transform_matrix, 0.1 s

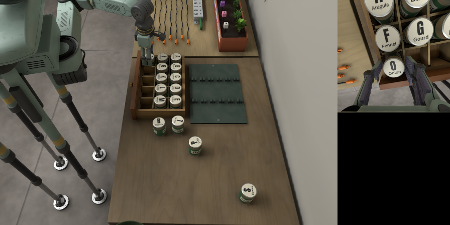R 540 142 75, 1 -1 -100, -40 -91 0, 57. Base. Camera 481 -780 930, 8 57 -82, 98 -19 -3
matrix: 0.914 -0.404 0.012 0.540 -0.404 -0.915 -0.005 0.142 0.014 0.000 -1.000 0.075; gripper: 0.057
base: 0.000 0.000 0.000

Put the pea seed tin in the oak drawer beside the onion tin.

matrix: 0.914 -0.405 0.011 0.540 -0.405 -0.914 -0.006 0.142 0.013 0.001 -1.000 0.079; gripper: 0.062
